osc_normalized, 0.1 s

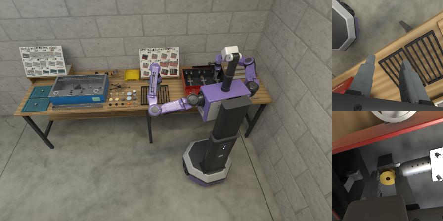R 621 -250 95, 0 0 -100, -96 28 -1, 24. L 340 460 315, 0 0 -100, 82 58 0, 40. Base. Camera -873 691 1445, 63 -16 -76, -26 -97 0

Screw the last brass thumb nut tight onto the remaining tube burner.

[0.000, 0.000, 0.000, 0.001, 0.001, -0.005, 0.55, 0.000, 0.000, 0.000, 0.000, 0.000, 0.000, 0.15, 0.000, 0.000, 0.000]
